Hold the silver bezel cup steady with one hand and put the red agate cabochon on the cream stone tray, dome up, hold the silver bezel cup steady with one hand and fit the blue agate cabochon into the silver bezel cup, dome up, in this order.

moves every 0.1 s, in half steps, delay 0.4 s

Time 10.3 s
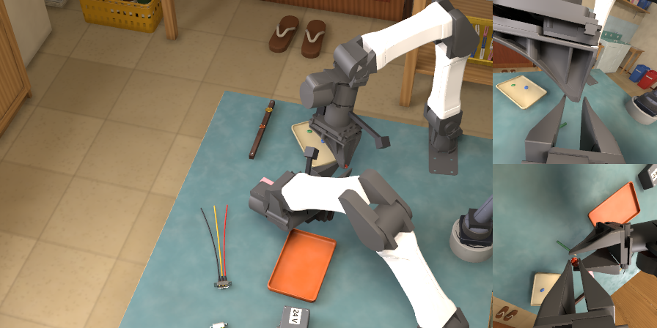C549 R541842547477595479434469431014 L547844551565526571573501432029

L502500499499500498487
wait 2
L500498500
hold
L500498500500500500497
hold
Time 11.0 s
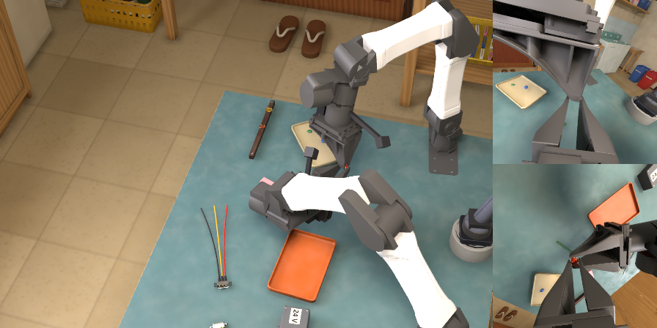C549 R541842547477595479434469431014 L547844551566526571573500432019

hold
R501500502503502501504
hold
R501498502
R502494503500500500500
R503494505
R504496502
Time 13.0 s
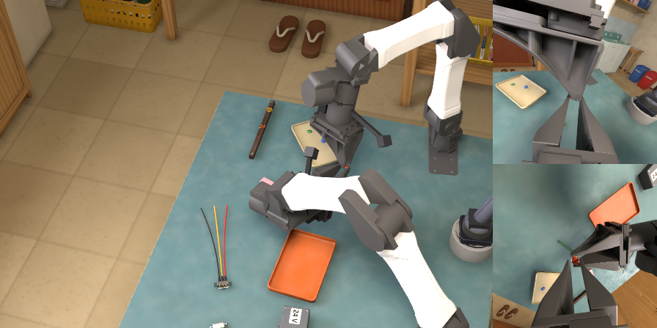C549 R541841547477595480434469432018 L547844551565526571573500432019

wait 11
R500502500
R500504500
hold
hold
hold
hold
hold
hold
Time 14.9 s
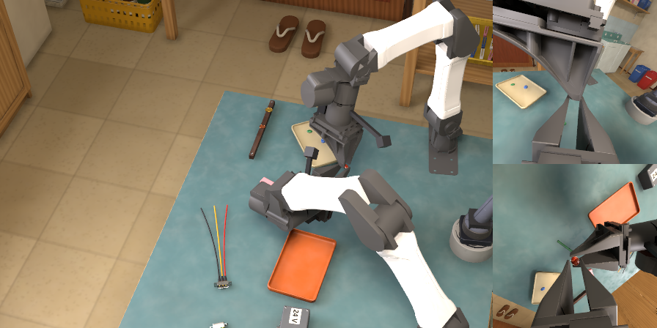C549 R541842547477595480434470432018 L547844551565526571573500432019

hold
R500502500500500500495
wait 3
R500504500
R499510498
R499510498
R497508499
hold
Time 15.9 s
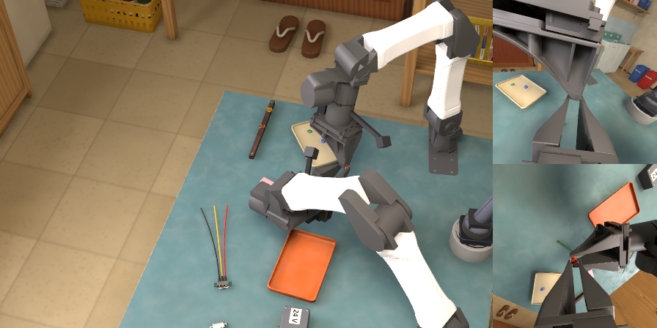C549 R541842547477595480434469432013 L547844551565527571573500432019

hold
hold
hold
R497504499500500500497
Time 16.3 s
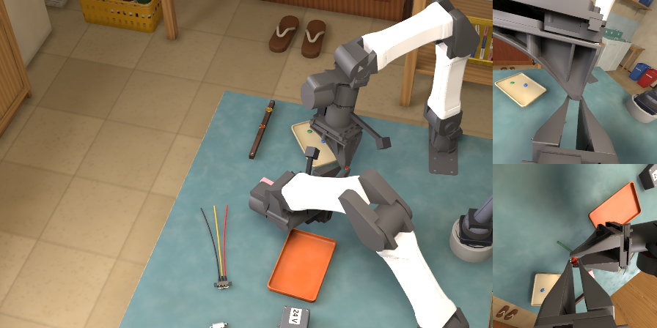C549 R541843547477595480434470431013 L547845551565529570574500432019

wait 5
R497504499500500500503
hold
hold
R499504498
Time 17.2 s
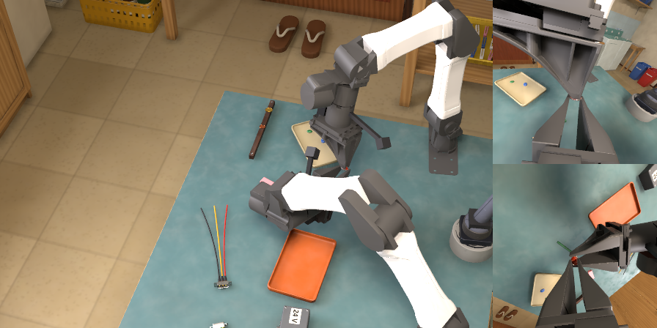C549 R541843547477595479434469431010 L547846551565529570574500432019

R499504498499500498500
hold
hold
hold
hold
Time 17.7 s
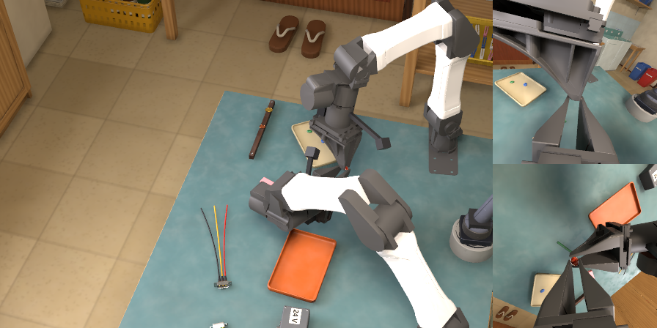C549 R541843547478595479434469432013 L547846551565529570574500432019

hold
R497506499
R497506499499500498500
R499506498
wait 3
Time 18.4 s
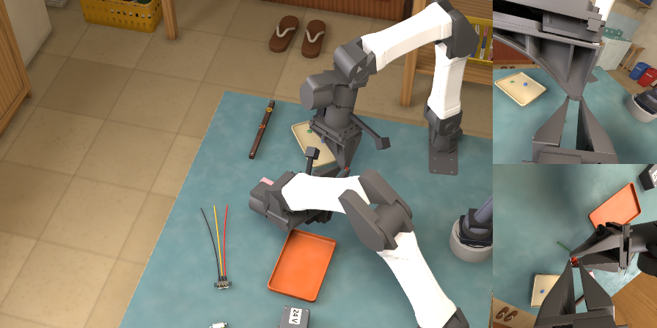C549 R541844547479595479434470432013 L547846551565530570574500432019

hold
R498504501500500500497
hold
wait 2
R497502499
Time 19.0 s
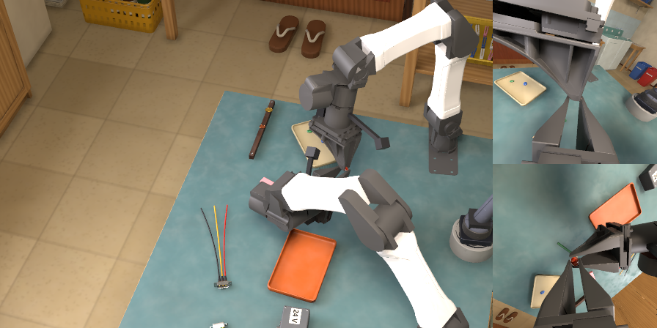C549 R541844547479595478434470432012 L547846551565530570574500432019

R497502499500500500496
R497502499500500500509
hold
hold
R498498501
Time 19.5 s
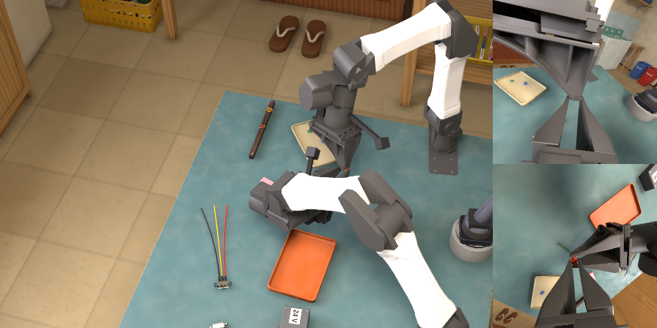C549 R541844547479595478433470432012 L547846551565530570574500432019

R499492503
R502490503
R503488505
hold
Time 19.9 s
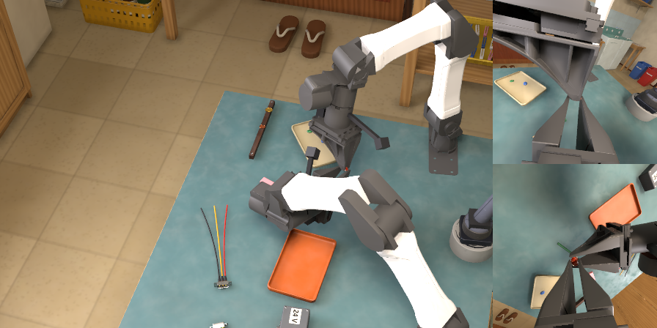C549 R541844547479595478433470432012 L547846551565530570574500432019

hold
hold
R501492502
R502486503
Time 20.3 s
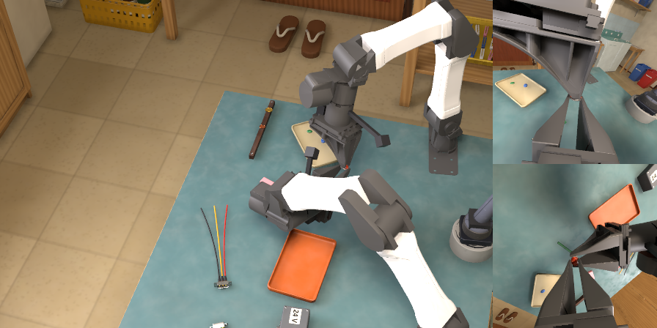C549 R541842547479595478433470432012 L547845551565528571573500432019

R505478504
R507472508500502500500
R502474515503518498500
R494482529506538494500
R479502566507558489500
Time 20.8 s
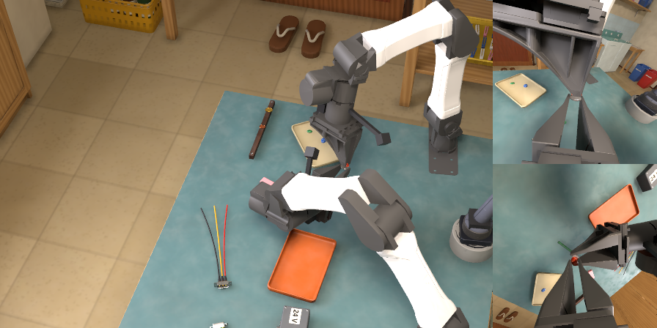C549 R541840548479595478433470432012 L547845551565528571573500432019

R466520602506570487500
R460542627506572487500
R461560633504568488500
R464572629502564487500
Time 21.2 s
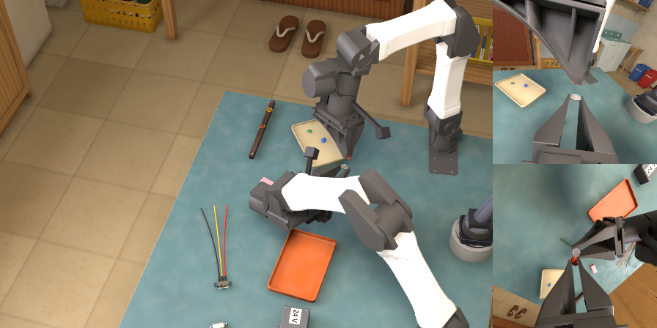C549 R541836552478596484423473442012 L547845551565528571573500432019

R464580622500562488500
R462592614499562487500
R461598605499562487500
R469596580498552489500
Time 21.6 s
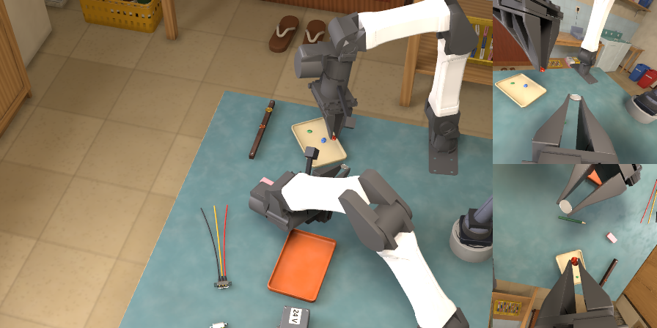C549 R534845575482598496404482481012 L547845551565528571573500432019

R480586552499540491500
R489566528499522494500
R495546515
R499526505
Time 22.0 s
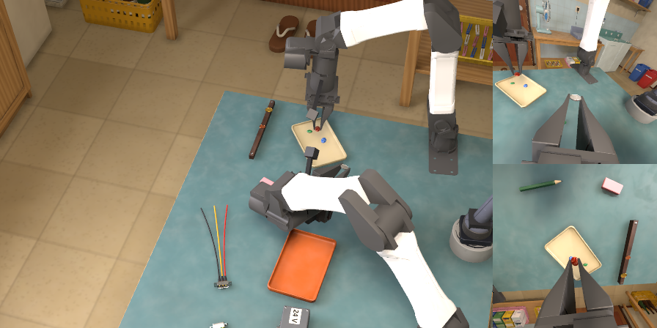C549 R527862596489599501403489520012 L547845551565528571573500432019

R501512502500502500500
hold
hold
hold
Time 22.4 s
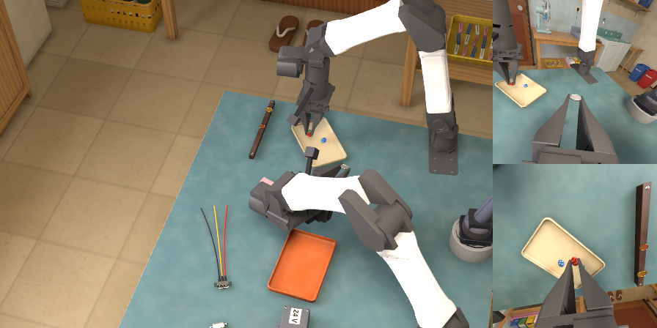C549 R525873601492600501406492533012 L547845551565528571573500432019

R500510500502500499500
R502518499503500498500
R503524501
R503524501
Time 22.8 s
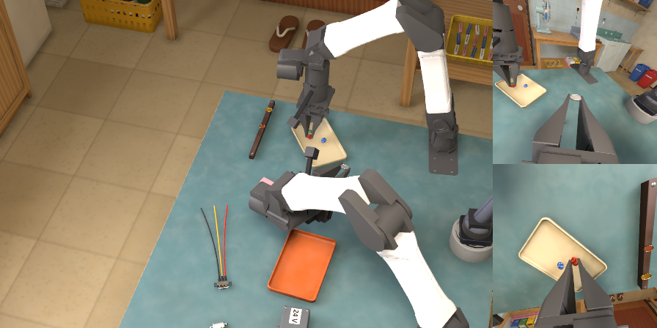C549 R525874601493600501406493533012 L547845551565528571573500432019

R503520501502500499500
R501514502
R499510503
hold
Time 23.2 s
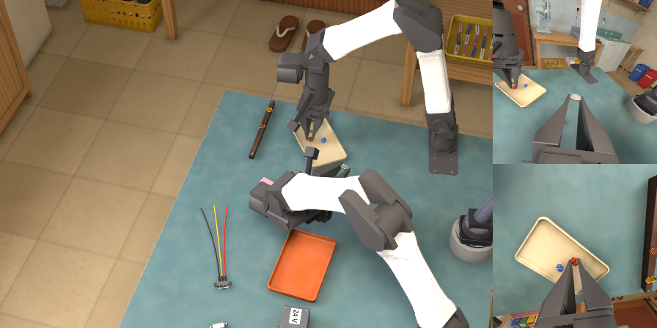C549 R525878601494600503406493533012 L547845551565528571573500432019

hold
R498506501500500500510
R498506501500500500504
hold
R501504502503500501500
hold
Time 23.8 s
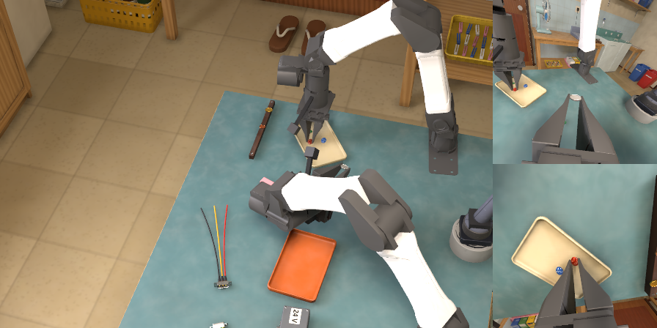C549 R525879601494600503406493533012 L547845551565528571573500432019

hold
hold
hold
R501494502
